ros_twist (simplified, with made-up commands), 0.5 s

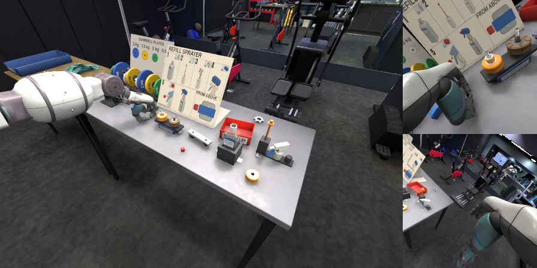R 479 -459 1271, 0 1 -100, 100 -1 0, 119, tips 21 -14 152, 30 130 154, 6 130 155. L 829 456 848, 0 0 -100, -92 39 0, 4, tips 24 -39 133, 27 -73 135, 9 -55 79. Base. Head 15 42. Camera 225 21 1371, 72 19 -67, 26 -97 0

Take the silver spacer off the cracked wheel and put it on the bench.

right_twist: {linear: {x: 0.000, y: 0.000, z: 0.000}, angular: {x: 0.00, y: 0.00, z: 0.00}}
right_gripper: {position: 0.119}
right_thumb: {thumb_x: 0.000, thumb_y: 0.000, thumb_z: 0.000}
right_index: {index_x: 0.000, index_y: 0.000, index_z: 0.000}
right_middle: {middle_x: 0.000, middle_y: 0.000, middle_z: 0.000}
left_twist: {linear: {x: 0.000, y: 0.000, z: 0.000}, angular: {x: 0.00, y: 0.00, z: 0.00}}
left_gripper: {position: 0.007}
left_thumb: {thumb_x: -0.001, thumb_y: 0.011, thumb_z: 0.003}
left_index: {index_x: -0.002, index_y: -0.012, index_z: 0.004}
left_middle: {middle_x: 0.000, middle_y: 0.000, middle_z: 0.000}
cmd_vel: {linear: {x: 0.000, y: 0.000}, angular: {z: 0.000}}
head: {pan: 0.00, tilt: 0.00}
